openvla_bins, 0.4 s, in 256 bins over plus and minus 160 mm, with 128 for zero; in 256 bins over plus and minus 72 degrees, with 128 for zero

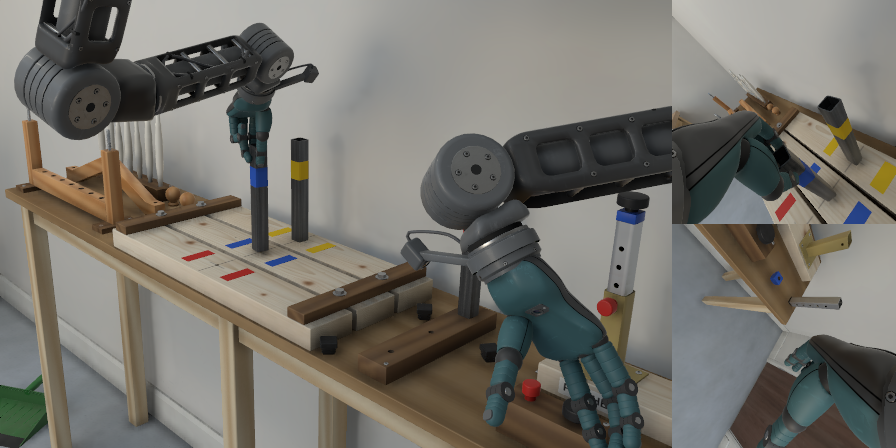R 179 169 642, -11 85 -52, 88 33 35, 96, tips 15 -12 123, 21 106 124, 4 106 125, -13 107 122. L -145 -118 1388, -1 95 32, 40 29 -87, 10, tips 20 -34 123, 21 -68 125, 5 -50 120, -10 -40 59. Base. Camera 565, 1 -94 -33

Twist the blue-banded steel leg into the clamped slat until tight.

128 128 128 128 128 128 255 128 128 128 128 128 128 128 128 128 128 128 128 128 128 132 127 208 155 0 126 127 127 128 128 128 129 126 129 128 127 126 128 128 128
